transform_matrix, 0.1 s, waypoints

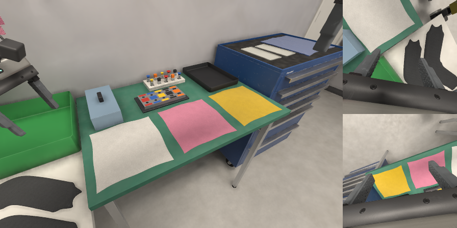R 310 -455 378, 0 0 -100, 0 100 0, 110. L 471 163 238, -6 -21 -98, -77 63 -9, 76. Base. Head -20 40. Camera 120 -29 465, 72 -26 -64, -34 -94 0
right matrix: -1.000 -0.001 0.000 0.310 -0.001 1.000 -0.001 -0.455 0.000 -0.001 -1.000 0.378; gripper: 0.110
left matrix: -0.629 -0.775 -0.059 0.471 -0.751 0.626 -0.211 0.163 0.200 -0.088 -0.976 0.238; gripper: 0.076
base: 0.000 0.000 0.000
head: -0.350 0.698

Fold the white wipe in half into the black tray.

right matrix: -1.000 -0.001 0.000 0.310 -0.001 1.000 -0.001 -0.456 0.000 -0.001 -1.000 0.377
left matrix: -0.530 -0.847 -0.049 0.475 -0.817 0.525 -0.238 0.152 0.227 -0.087 -0.970 0.221; gripper: 0.072
head: -0.349 0.701
